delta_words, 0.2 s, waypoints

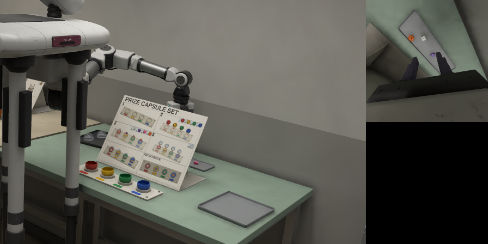R 39 618 2163, -1 100 1, 87 0 49, 46. Base. Camera 1610, 3 26 97, 100 -10 0

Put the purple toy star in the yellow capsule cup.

R right 7 down 1 near 9 tipaway 0 B500500500
